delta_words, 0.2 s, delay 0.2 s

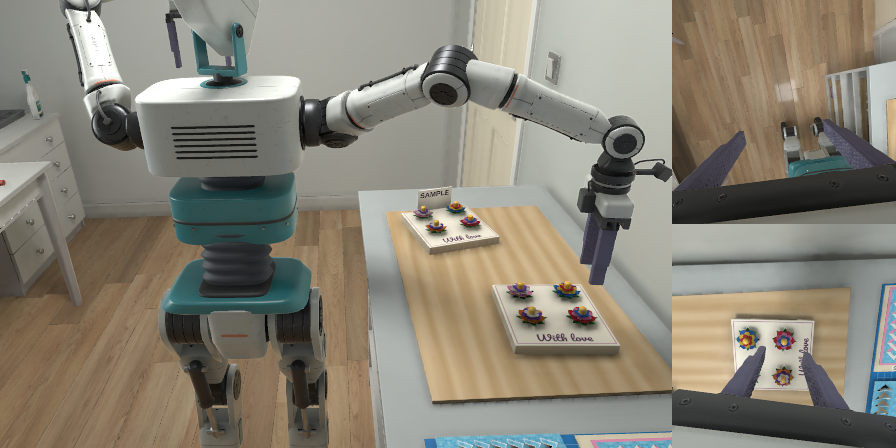R 467 562 865, 0 100 0, -16 1 -99, 60. L -375 280 1520, 0 100 0, 100 0 -3, 128. Base. Camera 1560, -2 46 89, 100 3 0

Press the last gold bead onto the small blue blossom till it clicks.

R down 60 tipaway 0 close 40 L right 0 B500500500
